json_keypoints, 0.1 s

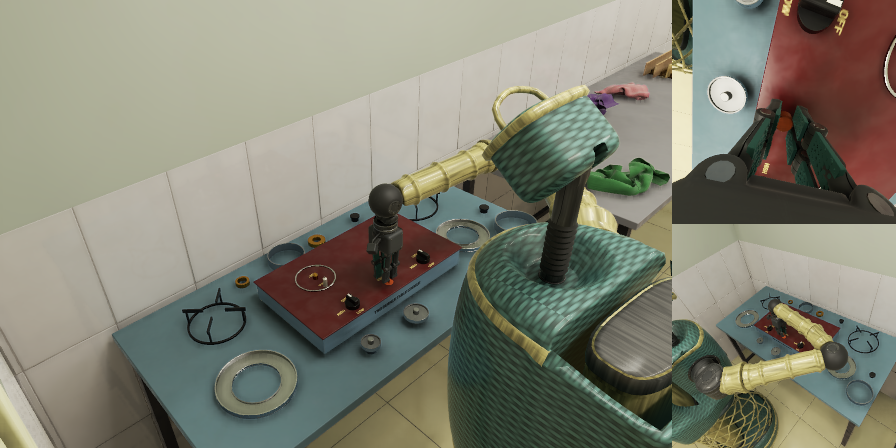R 573 -83 120, 0 1 -100, 100 6 0, 18. Base. Camera -328 694 1080, 68 -47 -56, -60 -80 -6
{"arm": {"points": [572.1, -83.2, 240.0, 553.5, -83.9, 119.9, 591.6, -81.4, 120.0]}, "base": [0.0, 0.0, 0.000]}

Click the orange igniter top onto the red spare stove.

{"arm": {"points": [572.2, -93.6, 235.7, 562.7, -93.6, 115.7, 582.7, -92.3, 115.8]}}
